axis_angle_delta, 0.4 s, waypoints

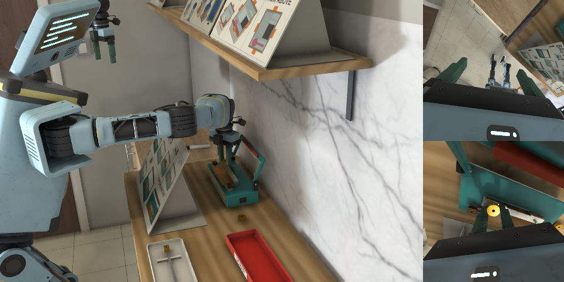R 629 -295 95, 0 1 -100, 10 -99 -1, 26. L 451 192 455, 0 0 -100, 0 -100 0, 110. Base. Camera -401 -1426 799, 60 70 -38, 74 -67 -5

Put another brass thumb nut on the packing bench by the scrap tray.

right position: 0.0 0.0 0.3; rotation: -0.06 -0.01 1.00 1.3; gripper: 0.0
left position: -0.1 0.0 0.1
base: 0.0 0.0 0.0
